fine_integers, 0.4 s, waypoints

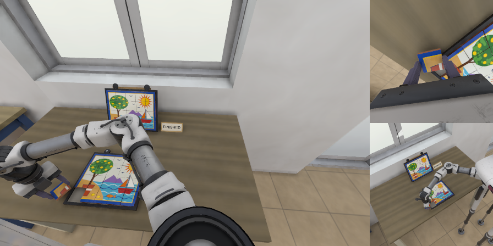R 321 566 53, 1 -8 -100, 95 -31 4, 54. Base. Camera 248 21 639, 68 18 -71, 26 -97 0
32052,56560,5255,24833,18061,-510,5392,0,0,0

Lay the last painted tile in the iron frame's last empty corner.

32432,51437,4737,20835,23353,-93,4494,1,0,0
